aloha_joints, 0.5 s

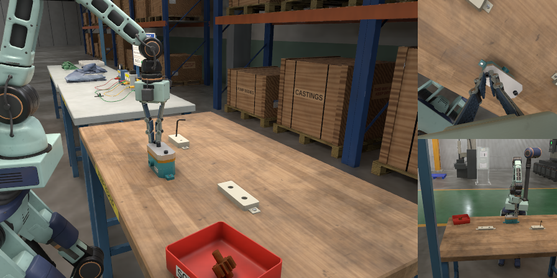R joints 1 11 5 120 -2 49 -59, 415 29 100, -1 0 -100, 91 -42 -1, 11. Torso joints 324. Base. Camera 373 -1008 431, 20 93 -31, 98 -21 0
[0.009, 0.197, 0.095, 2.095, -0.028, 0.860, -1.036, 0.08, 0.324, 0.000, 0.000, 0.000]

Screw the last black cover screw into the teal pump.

[-0.125, 0.200, -0.047, 2.093, 0.007, 0.852, 0.094, 0.06, 0.323, 0.000, 0.000, 0.000]
